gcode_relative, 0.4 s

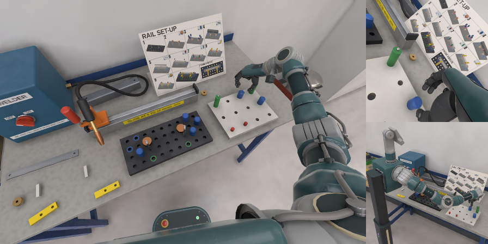R 621 -383 98, 0 0 -100, 71 71 -1, 39, tips 15 20 125, 24 73 125, 7 75 126, -10 40 66, -22 39 60. Base. Head -9 59. Camera 121 -16 700, 50 -7 -86, -15 -99 0

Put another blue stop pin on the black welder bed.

G91 G1 X0.3 Y-0.9 Z-34.0 A0.0 B0.0 C-0.5 S39.3
